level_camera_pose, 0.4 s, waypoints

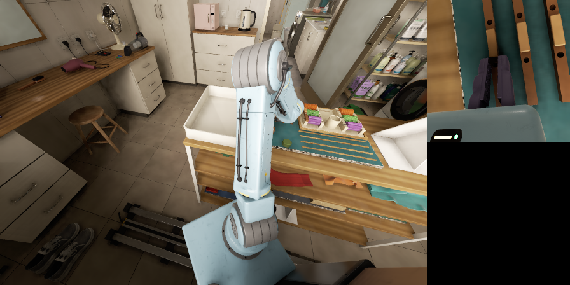R 339 463 615, 20 64 74, 97 0 -26, 10. Base. Camera 493, 0 75 66, 100 0 0
R585616404520564574597500474010 B500500500

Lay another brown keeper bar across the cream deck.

R590608401520564574597500475000
